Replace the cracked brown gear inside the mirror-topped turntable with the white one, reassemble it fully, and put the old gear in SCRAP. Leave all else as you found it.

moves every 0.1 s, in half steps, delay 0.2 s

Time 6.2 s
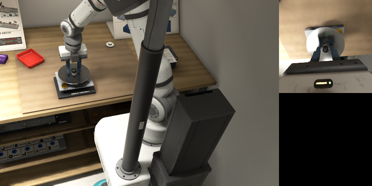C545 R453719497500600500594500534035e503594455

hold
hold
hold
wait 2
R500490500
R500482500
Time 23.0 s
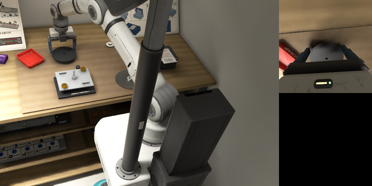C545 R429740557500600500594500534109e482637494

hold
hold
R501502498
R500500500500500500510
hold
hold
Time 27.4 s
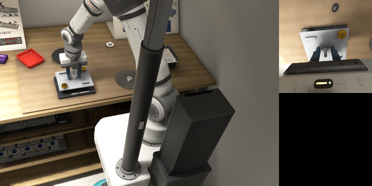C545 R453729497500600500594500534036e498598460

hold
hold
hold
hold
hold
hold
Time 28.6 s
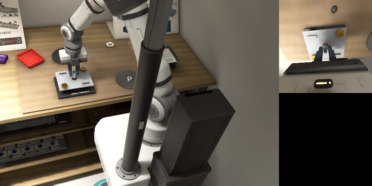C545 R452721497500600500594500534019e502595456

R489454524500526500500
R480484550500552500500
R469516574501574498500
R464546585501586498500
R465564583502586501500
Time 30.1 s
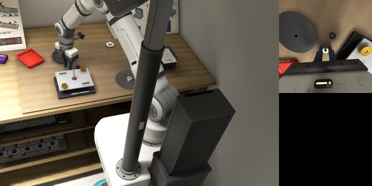C545 R440740525500600501578500437019e487616478

R500500500500500500516
hold
hold
hold
hold
hold
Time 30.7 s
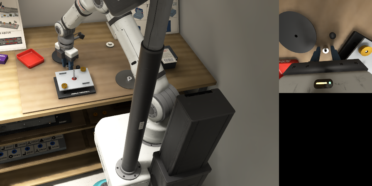C545 R440740525500600501577500437035e487616478

R501478498
R502456496500502500500
R502430486499508502500
R502414472500518500503
R503410453500530500500
R506420433498540499500
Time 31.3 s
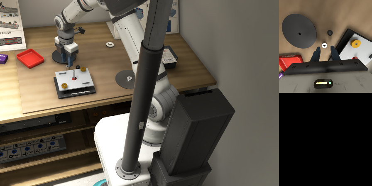C545 R441729523500600500575500434035e490611474

R507440416498550499500
R508462405500560500500
R509484397500564500500
R509502397500564500500
R508524405498560499500
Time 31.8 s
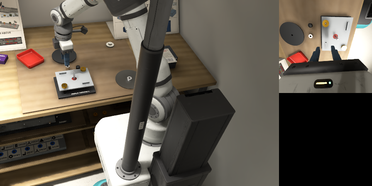C545 R443712499500600501533501406038e500595455

R508540420498552499500
R505546450500532500500
R502540477500514500500
R501522494
R500506500
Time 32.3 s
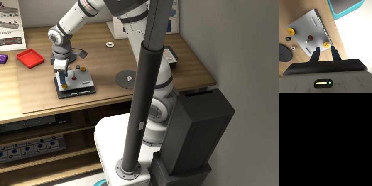C545 R444722481500600500496500400038e498595450

hold
hold
hold
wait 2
R500514500
R500528500
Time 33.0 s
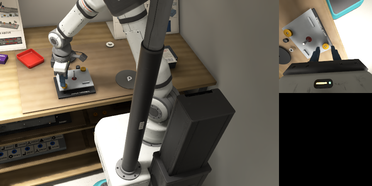C545 R444722481500600500496500400038e498595450

R500532500
R500526500
R501516498
hold
hold
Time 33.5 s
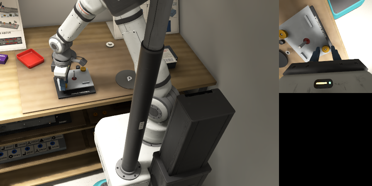C545 R444729481501600500496500400038e494598452

R502498501500500500462
hold
hold
hold
hold
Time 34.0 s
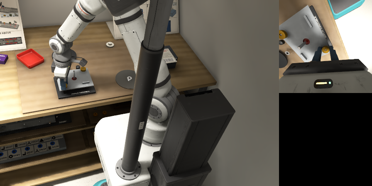C545 R444729481501600500496500400024e494598452

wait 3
R500500500500456500500
R500500500500412500500
R500500500500396500500
R500500500500394500500
R500500500500392500500
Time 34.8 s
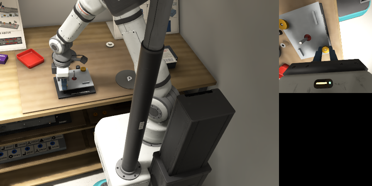C545 R444729481501600500536500407023e494598452

R500500500498394499500
R500500500498394499500
R500500500498394499500
R500500500498392499500
R500500500498392499500
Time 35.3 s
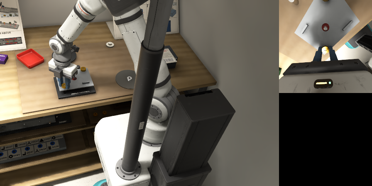C545 R444729481500600501598500479023e494597452

R500500500498394499500
R500500500500394500500
R500500500500394500500
R500500500500394500500
R500500500500392500500
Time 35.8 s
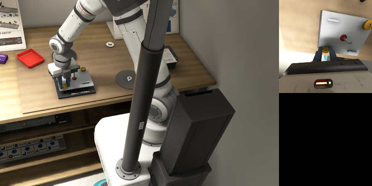C545 R444729481500600500571500570023e494597452

R500500500500392500500
R500500500500394500500
R500500500500394500500
R500500500498394499500
R500500500498394499500
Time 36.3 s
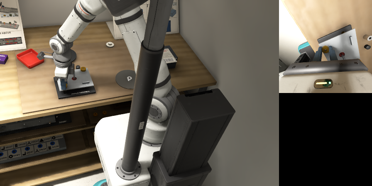C545 R444729481499600500480500598023e494597452

R500500500500392500500
R500500500500392500500
R500500500500394500500
R500500500500394500500
R500500500500394500500
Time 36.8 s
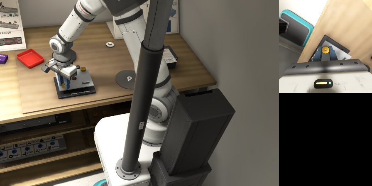C545 R444729481500600500411500546023e494597452

R500500500500392500500
R500500500500392500500
R500500500500400500510
R500500500500438500500
R500500500500478500500
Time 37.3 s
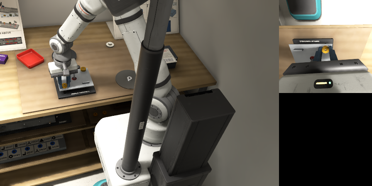C545 R444729481500600500418500442023e494597452

hold
R500500500500508500500
R500500500500544500500
R500500500500582500500
R500500500500602500500
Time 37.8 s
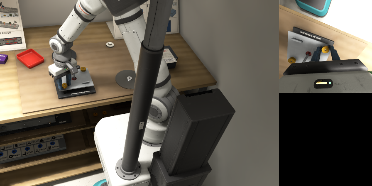C545 R444729481500600500426500433033e494597452

R500500500500606500500
R500500500500606500500
R500500500500606500500
R500500500500604500500
R500500500500604500500
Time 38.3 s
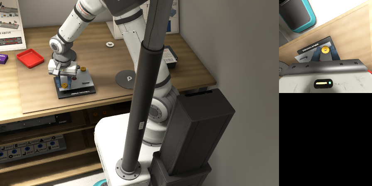C545 R444729481500600500402500520033e494597452

R500500500500606500500
R500498500500606500500
R500498500500606500500
R500500500500606500500
R500500500500604500500
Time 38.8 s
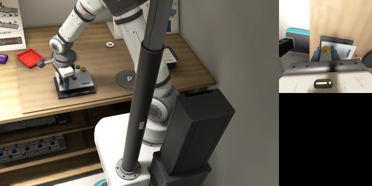C545 R444729481499600500462500593033e494597452

R500500500500604500500
R502500501500606500500
R500500500500606500500
R500500500500606500500
R500500500500606500500
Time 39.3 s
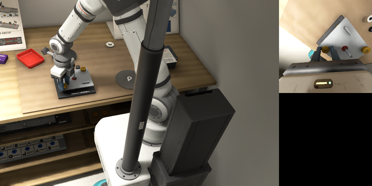C545 R444729482500600501548500588033e494597452

R500500500500606500500
R500498500500604500500
R501498498500604500500
R501500498500606500500
R500500500500606500500
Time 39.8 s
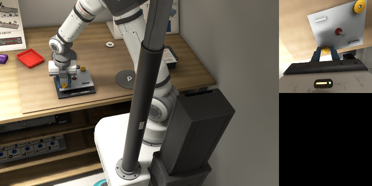C545 R444729481500600500600500500033e494598452

R500498500500598500467
R500496500500562500500
hold
hold
hold
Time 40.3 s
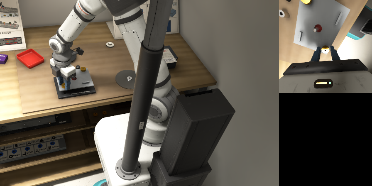C545 R444729481501600500572500430033e494597452

hold
hold
hold
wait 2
R500500500500458500500
R500500500500414500500
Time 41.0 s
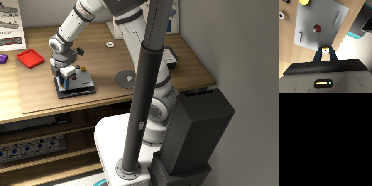C545 R444729481501600500572500430023e494597452

R500500500500396500500
R500500500499394502500
R500500500499394502500
R500500500500394500500
R500500500500394500500
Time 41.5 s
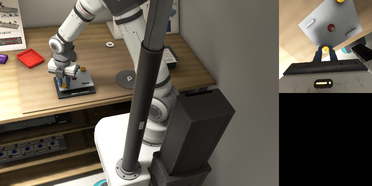C545 R444729481500600500600500503023e494597452

R500500500500396500500
R500500500500396500500
R500500500500394500500
R500500500500394500500
R500500500500394500500
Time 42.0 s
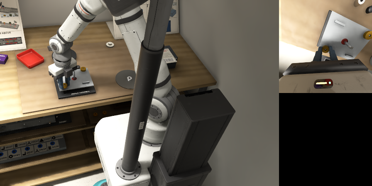C545 R444729481500600500553500585023e494597452

R500500500498394499500
R500500500498394499500
R500500500500394500500
R500500500499394502500
R500500500498396499500
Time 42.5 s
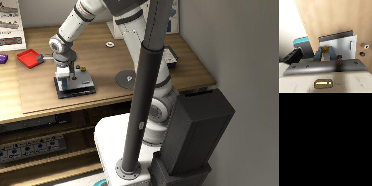C545 R444729481500600500459500591023e494597452

R500502500500396500500
R500502500500394500500
R500502500500394500500
R500502500500394500500
R500502500498394499500
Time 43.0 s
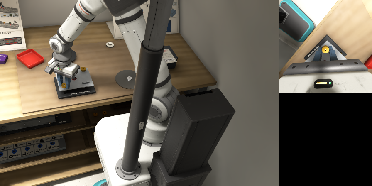C545 R444728481500600500404500526023e494597452

R500502500498394499500
R500502500500402500510
R500502500500438500500
hold
hold
